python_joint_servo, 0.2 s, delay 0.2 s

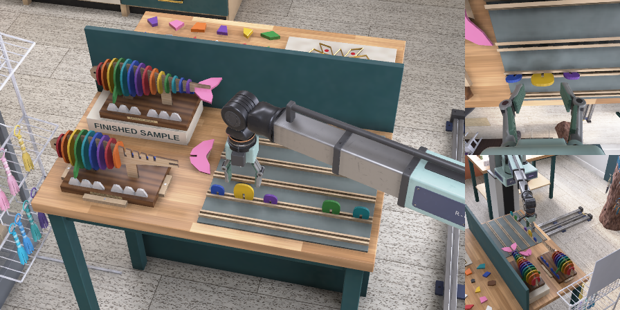R joints 19 89 134 134 0 -89 -109, 741 -231 82, 0 0 -100, -100 0 0, 65. Torso joints 654. Base. Camera 412 955 1384, 20 -68 -70, -97 -25 -4
arm.servo_j([0.323, 1.559, 0.134, 0.134, 0.002, -1.557, -1.894])
arm.gripper.move(0.065)
torso.move(0.654)
base.move(0.000, 0.000, 0.000)

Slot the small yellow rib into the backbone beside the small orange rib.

arm.servo_j([0.323, 1.516, 0.134, 0.134, 0.002, -1.513, -1.894])
